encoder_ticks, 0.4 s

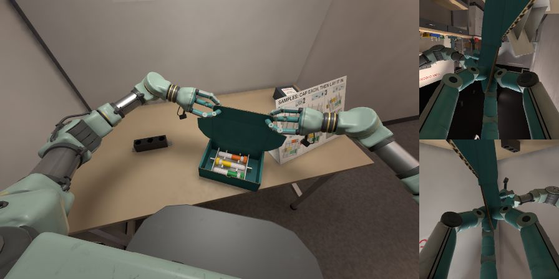R joints 51 47 -51 95 -74 54 52, 555 -108 273, 24 93 -29, -76 37 53, 0, tips 0 -6 145, 7 6 146, -7 2 146. L joints 60 38 -57 77 -69 72 32, 574 77 272, 3 -96 -29, 82 19 -53, 0, tips 0 7 145, 6 -6 146, -7 -1 146. Torso joints 434. Base. Camera 102 15 665, 63 12 -76, 19 -98 0
2631,2588,1469,3134,1205,2667,2636,0,0,-6,145,7,6,146,-7,2,146,2734,2481,1396,2927,1258,2871,2409,0,0,7,145,6,-6,146,-7,-1,146,434,0,0,2048

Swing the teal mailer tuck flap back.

2494,2591,1556,3207,1212,2550,2351,24,0,15,132,-19,-12,124,20,-12,124,2604,2504,1494,3021,1275,2761,2134,24,0,-13,132,-20,14,122,21,9,126,434,0,0,2048
